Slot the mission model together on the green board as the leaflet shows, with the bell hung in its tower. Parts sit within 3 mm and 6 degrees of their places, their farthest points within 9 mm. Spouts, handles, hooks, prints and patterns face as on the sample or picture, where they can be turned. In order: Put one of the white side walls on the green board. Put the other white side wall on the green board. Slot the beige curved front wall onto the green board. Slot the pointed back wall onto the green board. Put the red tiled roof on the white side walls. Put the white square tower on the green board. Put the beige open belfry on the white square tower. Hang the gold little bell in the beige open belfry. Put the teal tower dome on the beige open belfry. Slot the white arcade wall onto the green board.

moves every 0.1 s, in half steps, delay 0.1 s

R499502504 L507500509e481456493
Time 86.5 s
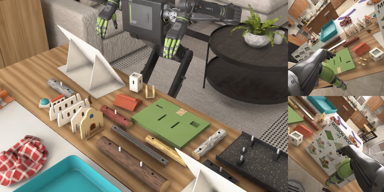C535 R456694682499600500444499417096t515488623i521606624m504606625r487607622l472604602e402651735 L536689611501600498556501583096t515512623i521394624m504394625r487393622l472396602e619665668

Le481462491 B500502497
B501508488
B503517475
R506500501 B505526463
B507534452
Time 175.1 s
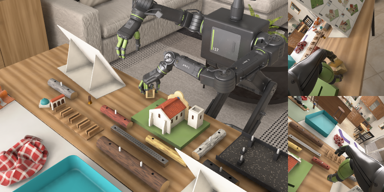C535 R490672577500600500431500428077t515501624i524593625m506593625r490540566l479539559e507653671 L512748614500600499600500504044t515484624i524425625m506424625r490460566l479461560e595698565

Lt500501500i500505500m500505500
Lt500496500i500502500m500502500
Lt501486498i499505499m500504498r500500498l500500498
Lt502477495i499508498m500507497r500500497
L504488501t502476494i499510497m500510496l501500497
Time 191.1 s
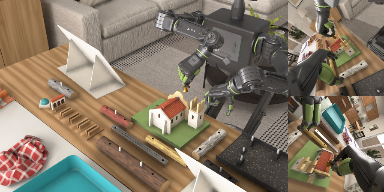C535 R555700554481596521426500433002t515534624i516556625m506545563r490543556l478542550e537654625 L577702516500600500573500431067t515494624i523412625m507412625r490460566l479461560e657682531

R560530482500490500500
R535538493
R516534500500498498500
R505522503
R503508506
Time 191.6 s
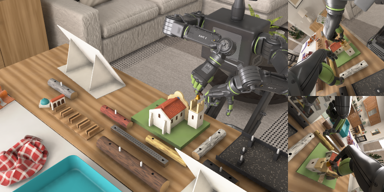C535 R563707551480596521429500430002t515534624i516556625m506545563r490543556l478542550e541658620 L577703516500600500573500431067t515494624i523412625m507412625r490460566l479461560e657682531

R503502506
hold
hold
R501510508
R501518508498502498500
R501522508
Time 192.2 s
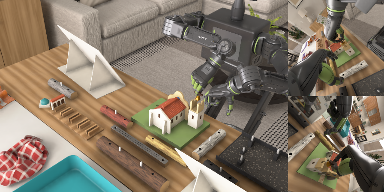C535 R563708551480596520429500430002t515534624i516556625m506545563r490543556l478542550e541659620 L577702516500600500573500431067t515494624i523412625m507412625r490460566l479461560e657682531

R503522506
R503520506
R503520506
R503522506
R503522504
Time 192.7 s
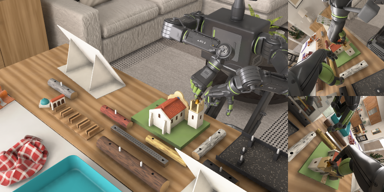C535 R563714552481596520428500430002t515534624i516556625m506545563r490543556l478542550e540662620 L577702516500600500573500431067t515494624i523412625m507412625r490460566l479461560e657682531

R503520504
R503520506e501520494
R503520506e503516494
R503518506e501522494
R503512506
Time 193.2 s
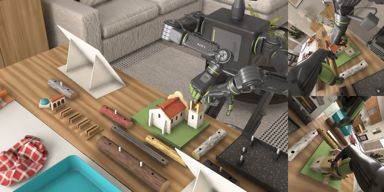C535 R563719552481596520428500430002t515534624i516556625m506545563r490543556l478542550e540664619 L577702516500600500573500431067t515494624i523412625m507412625r490460566l479461560e657682531

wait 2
Rt501506498i500495498
R503502504t500499500i500499500
Rt500498500i500502500
Rt500496500i500504500
Rt500490500i499513500m500500502r500499502l500499501
Rt500488500i499516500m500497504r500496504l501497503
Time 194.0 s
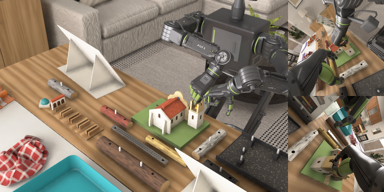C535 R563720552481596520428500430007t515530624i516559625m506545563r490543556l478542550e540664619 L577702516500600500573500431067t515494624i523412625m507412625r490460566l479461560e657682531

Rt500493500i499511500m500500505r500499505l500498504
Rm500500506r500499503l501498504
Rm500500506r500501504l501500505
Rm500500505
Rm500500502r500500503
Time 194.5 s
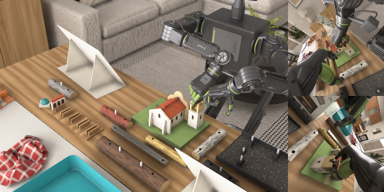C535 R563720552481596520428500430022t515521624i515573625m506543572r490541562l479539557e540664619 L577702516500600500573500431067t515494624i523412625m507412625r490460566l479461560e657682531

R501500506m500500502r500500502l500500502
R503490506
R503472506r500499501
R508458517497494496500r500499501
R515452536495488491500
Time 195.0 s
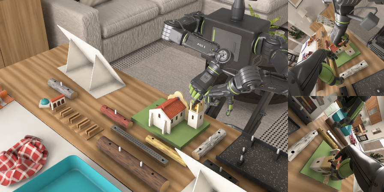C535 R563716552481596519429500430022t515521624i515573625m506543574r490541565l479539559e539662621 L577702515500600500573500431067t515494624i523412625m507412625r490460566l479461560e657682531

R522456556492480487500
R528466569492476483500
R532474572491474481500e442506546
R532480572489472481500
R532482568490474485500
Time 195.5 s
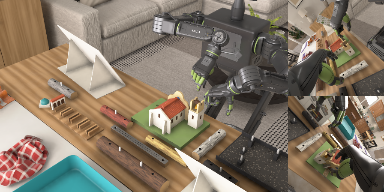C535 R569706567491599508445502417022t515521624i515573625m506543574r490540566l479539560e525658633 L577702516500600500573500431067t515494624i523412625m507412625r490460566l479461560e657682531

R526486559492478487500
R522490545494484489500
R517492534495488493500
R511496521497492496500
R508498511
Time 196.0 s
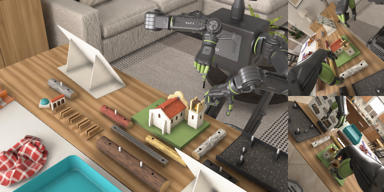C535 R575702579499600500460499409022t515521624i515573625m506543574r490540566l479539560e519659639 L577702516500600500573500431067t515494624i523412625m507412625r490460566l479461560e657682531

R505500505500500498500
hold
hold
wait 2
R503498506
hold
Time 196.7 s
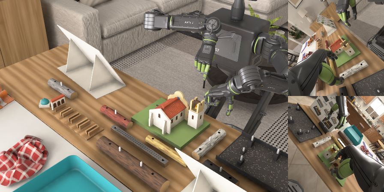C535 R575702579500600499460500408022t515521624i515573625m506543574r490540566l479539560e519660640 L577702516500600500573500431067t515494624i523412625m507412625r490460566l479461560e657682531

hold
hold
B501498498
B505493492
B510486484
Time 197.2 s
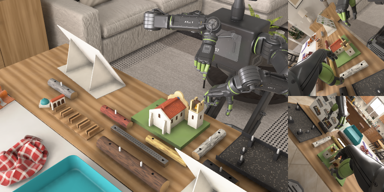C535 R574702580500600500459499409022t515521624i515573625m506543574r490540566l479539560e517660641 L575702516500600500572500431067t515494624i523412625m507412625r490460566l479461560e654682531

B516478475
B521470466
B525462459
B528457452
B531452447
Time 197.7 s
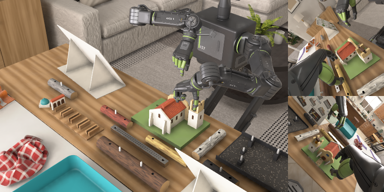C535 R543702592500600500447500415022t515521624i515573625m506543574r490540566l479539560e496660660 L535703528500600500562500422067t515494624i523412625m507412625r490460566l479461560e617682533

B533448442
B535444439
R505500505 B536442437
B537441436
B537442435
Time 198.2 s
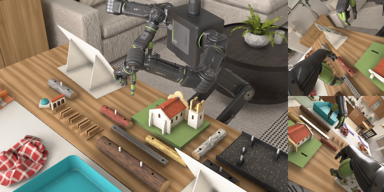C535 R496702621500600500429500429022t515521624i515573625m506543574r490540566l479539560e466660698 L474703561500600500542500409067t515494624i523412625m507412625r490460566l479461560e555682547

B536443437
B535446440
B533449444
L507498507 B530454448
B526459454
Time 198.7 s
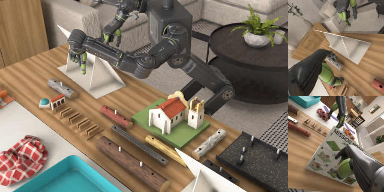C535 R458702659500600499415500447022t515521624i515573625m506543574r490540566l479539560e446659740 L424703605500600500522500402067t515494624i523412625m507412625r490460566l479461560e500682573

L509498505500502502500 B523465461
L508500503 B519472469
B514480478
B508488487
hold
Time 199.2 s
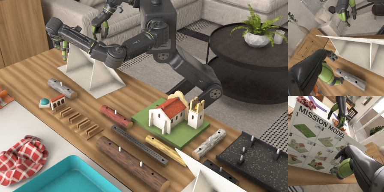C535 R444702680500600500410499456022t515521624i515573625m506543574r490540566l479539560e440660762 L404702630500600500510500401067t515494624i523412625m507412625r490460566l479461560e475682590

L503500504
L503500504
hold
hold
hold
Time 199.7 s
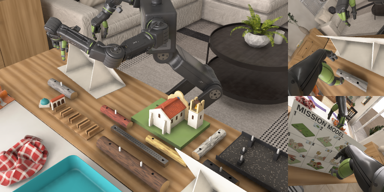C535 R444702680500600500410500456022t515521624i515573625m506543574r490540566l479539560e440660763 L404703630500600500510500401067t515494624i523412625m507412625r490460566l479461560e474682591

hold
hold
hold
hold
R503502504 L500506498500492500500t500506500i500494500m500494500
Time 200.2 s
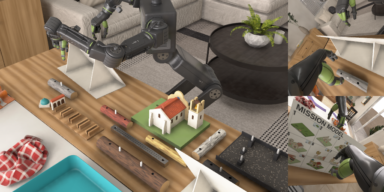C535 R444702680500600500410500456022t515521624i515573625m506543574r490540566l479539560e440660763 L404702630500600500510500401067t515494624i523412625m507412625r490460566l479461560e474682591

L495514493500482500500t500508500i500491500m500492500
L490522483500474500500t500507500
L485528478500466500500
R504500501 L482530474500462500500
L480530474500462500500
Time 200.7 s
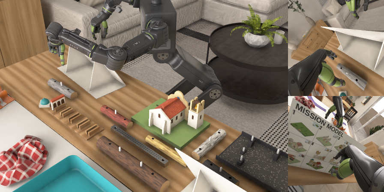C535 R443702680500600500410500456022t515521624i515573625m506543574r490540566l479539560e440660764 L400708625500600500535500406083t515503624i523404625m507404625r490460566l479461560e478685588

L480530474500462502500
L481530476500460502500
L482530474500460500500
L482530474500462500500
L483530476498462500500
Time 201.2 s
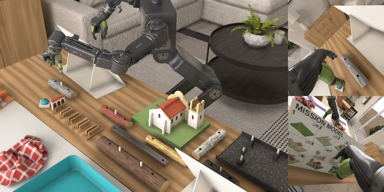C535 R443702680500600500410500456022t515521624i515573625m506543574r490540566l479539560e440660764 L393717617501600501566500425084t515503624i523404625m507404625r490460566l479461560e482688585

L480530474498460500500e482504515
L480530474500460500500
L482528474500462502500
L483530476498462502500
L483530476498462500500
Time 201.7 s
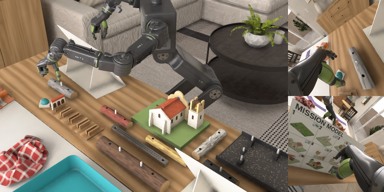C535 R443702680500600500410500456022t515521624i515573625m506543574r490540566l479539560e440660764 L387725609501600500589500454084t515503624i523404625m507404625r490460566l479461560e484689583

L483532476500462500500
L483532476500462500500
L483534476498462500500
L483534476498462500500
L485536480500466500500
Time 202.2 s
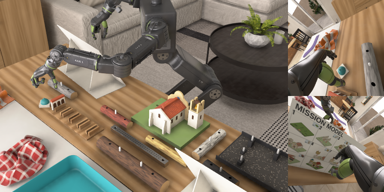C535 R443702680500600500410500456022t515521624i515573625m506543574r490540566l479539560e440660764 L381734602501600500599499489084t515503624i523404625m507404625r490460566l479461560e483691584

L490536483500472500500
L494534489500478500500
L497528494498486500500
L502516500
hold
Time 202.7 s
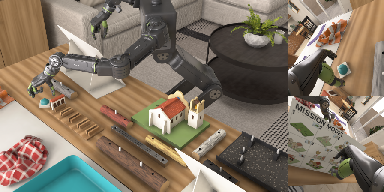C535 R443702680500600500410500456022t515521624i515573625m506543574r490540566l479539560e440660764 L378742598502600500600498506084t515503624i523404625m507404625r490460566l479461560e481694586

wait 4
L503498504
hold
hold
hold
L506514503t500494500i500505500m500505500
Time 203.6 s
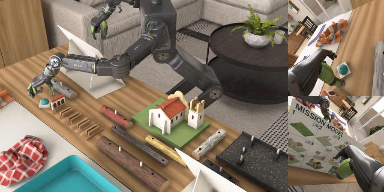C535 R443702680500600500410500456022t515521624i515573625m506543574r490540566l479539560e440660764 L378742598502600500600498506084t515503624i523404625m507404625r490460566l479461560e481694586

L506532503502498502500
L506544503t500495500i500504500m500505500
L506544503t500495500i500505500m500505500
L507538505t500495500m500505500
L506528503t500495500i500504500m500505500
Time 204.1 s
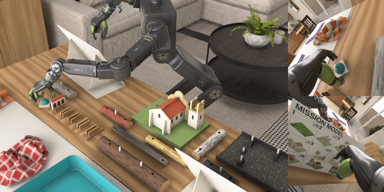C535 R443702680500600500410500456022t515521624i515573625m506543574r490540566l479539560e440660764 L378752598501600501600499507068t515495624i523411625m507412625r490460566l479461560e482698586

L505514503t500495500i500505500m500505500e468506529
Lt500495500m500505500e466504529
Lt500496500i500505500m500505500
Lt500496500i500505500m500505500
Lt500496500i500505500m500505500
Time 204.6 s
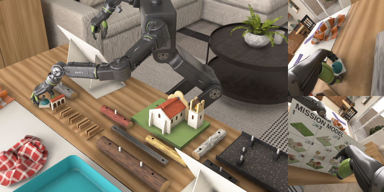C535 R443702680500600500410500456022t515521624i515573625m506543574r490540566l479539560e440660764 L378754598501600501600499507054t515488624i523418625m507418625r490460566l479461560e482698587

Lt500496500i500505500m500505500
Lt499500500i500501500m500501500
L506498503t500493499i500502499m500503499r500500499l500500499
Lt501486498i500505499m500505498r500500497l501500497
L505496503t502482497i499508499m499508498
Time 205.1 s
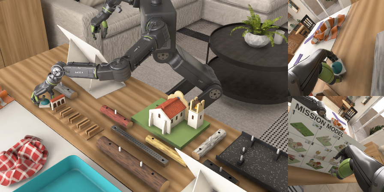C535 R443702680500600500410500456022t515521624i515573625m506543574r490540566l479539560e440660764 L378754598501600501600499507049t515486624i524421625m507421625r490460565l479461558e482698586

Lr500500497l501499497
L505494505t501483497i499510499m500510498r500500497l501500497
Lt501483498l500500498
L506492503r500500497l500500498
L506476503
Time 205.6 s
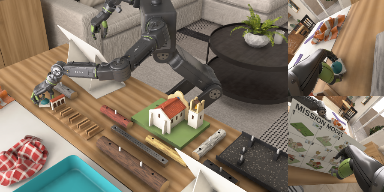C535 R443702680500600500410500456022t515521624i515573625m506543574r490540566l479539560e440660764 L378753598501600501600499507048t515485624i523422625m507422625r491460560l479461554e482697586

L505456503t501482497m499508499r500499497l500499498
L505444503
L511438505
L527428502500502500500r499499498l500499499
L543418502500506500500
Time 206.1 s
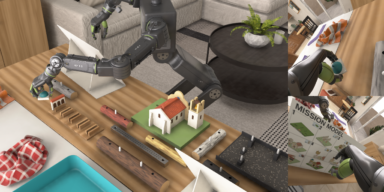C535 R443702680500600500410500456022t515521624i515573625m506543574r490540566l479539560e440660764 L380738598501600501600499506048t515485624i523422625m506422625r490459557l479459552e484692584

L559412500500508500500
L567408501500508500500e518472487
L571412500500508500500r500498499l500499499e520470487
L569414501500508500500
L563424501500508500500
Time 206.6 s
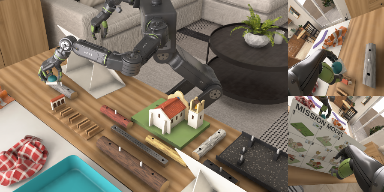C535 R443702680500600500410500456022t515521624i515573625m506543574r490540566l479539560e440660764 L397715597500600500600500499048t515485624i523422625m506422625r490457556l478458551e497684576

L555434503500508500500
L541452502
L529468502
L517484504502502500500
L506494503
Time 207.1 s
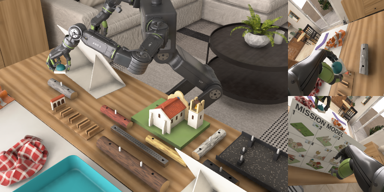C535 R443702680500600500410500456022t515521624i515573625m506543574r490540566l479539560e440660764 L406703597500600500600500495048t515485624i523422625m506422625r490457555l478458551e503681574

hold
L503500504
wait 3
L505500505
hold
L505498503t500482497m500509498
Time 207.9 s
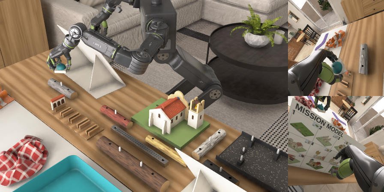C535 R443702680500600500410500456022t515521624i515573625m506543574r490540566l479539560e440660764 L406703598500600500600500494048t515485624i523422625m506422625r490457555l478458551e503681574

hold
hold
B499500502
B497500510
B495501521
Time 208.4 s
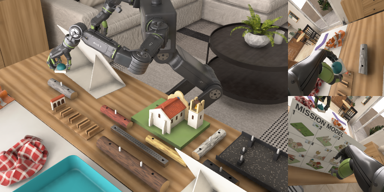C535 R443702680500600500410500456022t515521624i515573625m506543574r490540566l479539560e440660763 L407703597500600500600500495048t515485624i523422625m506422625r490457555l478458551e505681574

B492501532
B489501541
B487501549
B485502557
B483502564
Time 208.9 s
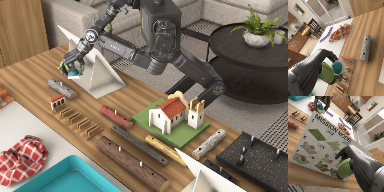C535 R454702668500600500418499443022t515521624i515573625m506543574r490540566l479539560e438660746 L431703580500600500600500510048t515485624i523422625m506422625r490457555l478458551e535681572

B482502570
L503500504 B481501575
B479501578
B479501579
B479501579
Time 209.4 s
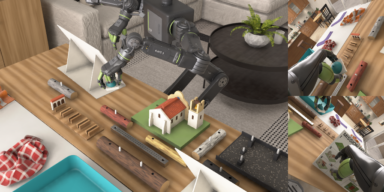C535 R478702649500600500437500422022t515521624i515573625m506543574r490540566l479539560e441660720 L479703558500600500593500537048t515485624i523422625m506422625r490457555l478458551e582681579

B479501577
B480501574
B482501569
B483501564
B485501556
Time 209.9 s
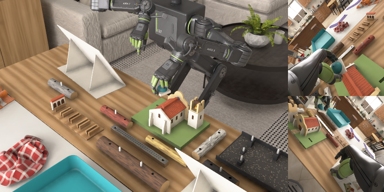C535 R506702638500600500461499408022t515521624i515573625m506543574r490540566l479539560e451660696 L532703551499600500579500561048t515485624i523422625m506422625r490457555l478458551e625681598

B487501548
B490501538
B493501528
B495501517
R500504500500500500500 L498504498500500498500 B496500509
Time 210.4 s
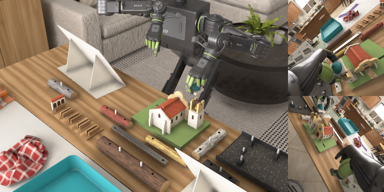C535 R522702635500600499475499403022t515521624i515573625m506543574r490540566l479539560e457660686 L560703553499600500569501572048t515485624i523422625m506422625r490457555l478458551e642681611

hold
hold
hold
hold
hold
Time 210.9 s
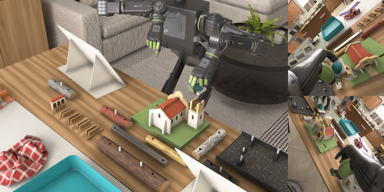C535 R522702635500600499475499403022t515521624i515573625m506543574r490540566l479539560e458660685 L561703553500600500569500572048t515485624i523422625m506422625r490457555l478458551e642681612

Lt502482497
hold
hold
R502502502 L504514499
L505528495500502498500
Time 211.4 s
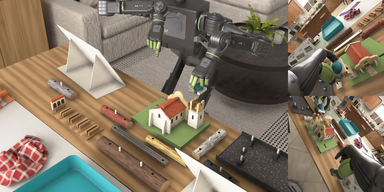C535 R522702635500600499475499403022t515521624i515573625m506543574r490540566l479539560e458660685 L562703553500600500569500573048t515485624i523422625m506422625r490457555l478458551e643682612

L507536495
L506538497
L506532499
L504522501
L504512501
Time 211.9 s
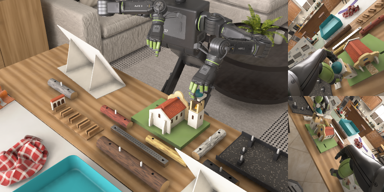C535 R522702635500600499475499403022t515521624i515573625m506543574r490540566l479539560e458661685 L562712552501600500569499572048t515485624i523422625m506422625r490457555l478458551e644684613

L502506502
hold
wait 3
L506502499
hold
L506502499
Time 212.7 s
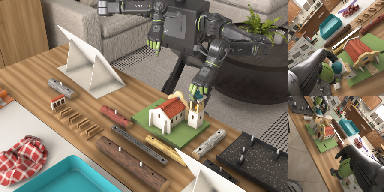C535 R522702635500600499475499403022t515521624i515573625m506543574r490540566l479539560e458661685 L562713552501600500569499572048t515485624i523422625m506422625r490457555l478458551e644684613

hold
hold
L503506508488500500500
L502512514475500497500
L502514514477500497500
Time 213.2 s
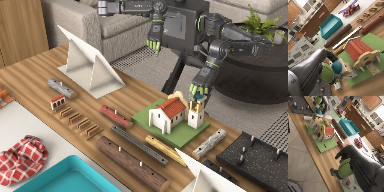C535 R522702635500600499475499403022t515521624i515573625m506543574r490540566l479539560e458661685 L562713552502600494569503572048t515485624i523422625m506422625r490457555l478458551e646685614

L503512508486500500500
L504508499492500501500
L503506495
L503504495504500499500
L504504497508500501500
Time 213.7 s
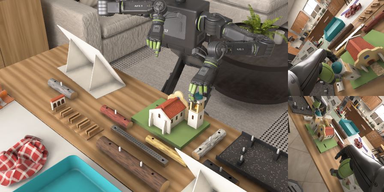C535 R522702635500600499476499403022t515521624i515573625m506543574r490540566l479539560e458661685 L562715552503599484570510571048t515485624i523422625m506422625r490457555l478458551e647685615

L504504497512500500500
L504506497514500502500
L504506497514500502500
L504506499514500500500
hold
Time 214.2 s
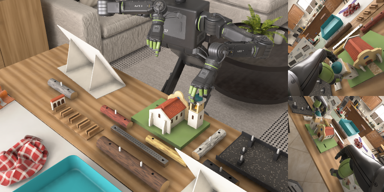C535 R522702635500600499475499403022t515521624i515573625m506543574r490540566l479539560e458661685 L562717552502600496570501572048t515485624i523422625m506422625r490457555l478458551e644685613

hold
hold
L504504501500500502500
L504508501503500504500
L504510501503500504500
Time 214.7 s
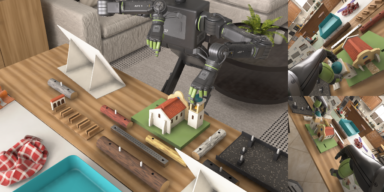C535 R522702635500600499475499403022t515521624i515573625m506543574r490540566l479539560e458661685 L562717552502600499570499572048t515485624i523422625m506422625r490457555l478458551e644685613

L504508501
hold
Lt500482497m500509498
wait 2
L502504502t500491499i500504500m500504499
Lt501500500i500501500m499500500
L504502501t500502500i500498500m500498500
L504498501t500504500i500496500m500496500
L504480501t500509500i500490500m500490500r500501502l500501501
